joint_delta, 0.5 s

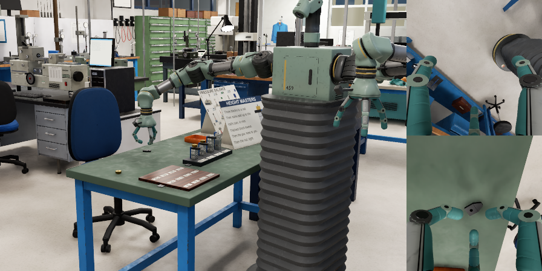R joints 52 82 -87 48 -89 72 -130, 283 -753 30, 0 0 -100, -33 -95 0, 44, tips 0 -30 133, 26 15 133, -26 14 132. L joints 113 71 -101 106 -122 122 -97, 424 418 304, 0 0 -100, 0 -100 0, 142, tips 0 82 147, 71 -41 147, -71 -41 147. Torso joints 431. Base. Camera 1786 1015 582, -72 -66 -22, -68 73 1

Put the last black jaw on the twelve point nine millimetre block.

R495494500489506499490499t500500500i500500500m500500500 B500500500
